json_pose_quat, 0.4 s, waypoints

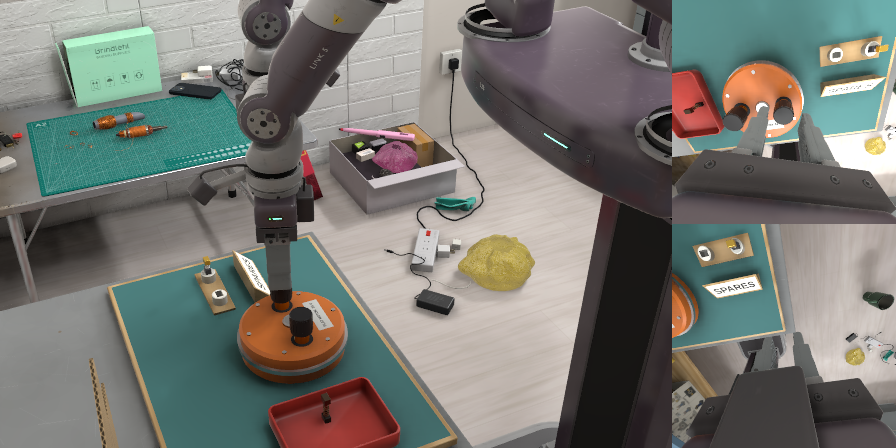R 391 -262 152, -1 0 -100, 1 -100 0, 26. L 459 -55 121, 1 0 -100, -33 -95 0, 41. Base. Camera 717 758 755, -32 -77 -56, -92 39 -1
{"right": {"position": [0.391, -0.262, 0.152], "rotation": [0.000, -1.000, -0.007, 0.003], "gripper": 0.026}, "left": {"position": [0.459, -0.055, 0.121], "rotation": [0.001, 0.986, -0.165, 0.003], "gripper": 0.041}, "base": [0.000, 0.000, 0.000]}

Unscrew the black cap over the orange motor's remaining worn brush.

{"left": {"position": [0.459, -0.055, 0.095]}}
